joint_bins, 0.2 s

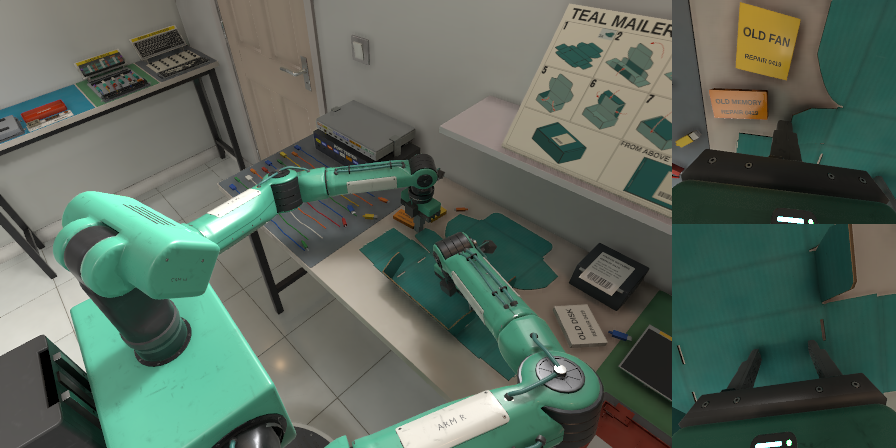R joints 92 21 -105 88 79 -71 70, 668 -53 15, 24 0 -97, 0 -100 0, 70. L joints 78 22 -75 61 74 -93 38, 753 185 29, 0 2 -100, 2 -100 -2, 0. Torso joints 590. Base. Camera 116 -423 895, 37 63 -69, 80 -59 -10

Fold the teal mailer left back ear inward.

128 128 128 128 128 128 128 162 132 125 130 128 129 123 130 1 128 128 128 128
